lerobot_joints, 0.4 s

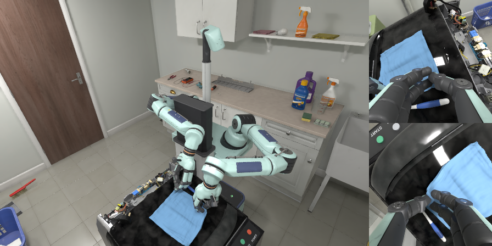R joints -57 -67 87 91 36 118 -38, -490 -345 1009, -3 18 -98, -80 59 13, 0, tips 0 -10 177, 15 9 178, -15 9 179. L joints 13 -67 124 88 65 96 -43, -499 -186 1038, -51 0 -86, 19 98 -11, 0, tips 0 7 176, 15 -6 178, -15 -6 178. Torso joints 540. Camera -961 -733 1869, 59 60 -54, 69 -73 -6
{"right_j1.pos": -56.9, "right_j2.pos": -67.0, "right_j3.pos": 87.4, "right_j4.pos": 91.5, "right_j5.pos": 35.9, "right_j6.pos": 118.4, "right_j7.pos": -37.9, "right_grip.pos": 0, "right_thumb_x.pos": 0.0, "right_thumb_y.pos": -10.0, "right_thumb_z.pos": 177.3, "right_index_x.pos": 15.2, "right_index_y.pos": 9.4, "right_index_z.pos": 178.3, "right_middle_x.pos": -15.2, "right_middle_y.pos": 8.5, "right_middle_z.pos": 178.6, "left_j1.pos": 13.0, "left_j2.pos": -66.7, "left_j3.pos": 123.6, "left_j4.pos": 87.6, "left_j5.pos": 65.0, "left_j6.pos": 95.8, "left_j7.pos": -43.2, "left_grip.pos": 0, "left_thumb_x.pos": 0.0, "left_thumb_y.pos": 6.6, "left_thumb_z.pos": 175.8, "left_index_x.pos": 15.2, "left_index_y.pos": -5.9, "left_index_z.pos": 177.9, "left_middle_x.pos": -15.2, "left_middle_y.pos": -5.6, "left_middle_z.pos": 177.5, "t1.pos": 540.4}

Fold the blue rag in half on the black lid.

{"right_j1.pos": -56.9, "right_j2.pos": -67.0, "right_j3.pos": 87.4, "right_j4.pos": 91.5, "right_j5.pos": 35.8, "right_j6.pos": 118.4, "right_j7.pos": -37.9, "right_grip.pos": 0, "right_thumb_x.pos": 0.0, "right_thumb_y.pos": 15.8, "right_thumb_z.pos": 163.9, "right_index_x.pos": 15.2, "right_index_y.pos": -10.2, "right_index_z.pos": 169.6, "right_middle_x.pos": -15.2, "right_middle_y.pos": -10.8, "right_middle_z.pos": 169.2, "left_j1.pos": 13.0, "left_j2.pos": -66.7, "left_j3.pos": 123.6, "left_j4.pos": 87.6, "left_j5.pos": 65.0, "left_j6.pos": 95.8, "left_j7.pos": -43.2, "left_grip.pos": 0, "left_thumb_x.pos": 0.0, "left_thumb_y.pos": 7.6, "left_thumb_z.pos": 176.0, "left_index_x.pos": 15.2, "left_index_y.pos": -4.7, "left_index_z.pos": 177.6, "left_middle_x.pos": -15.2, "left_middle_y.pos": -5.6, "left_middle_z.pos": 178.6, "t1.pos": 540.4}
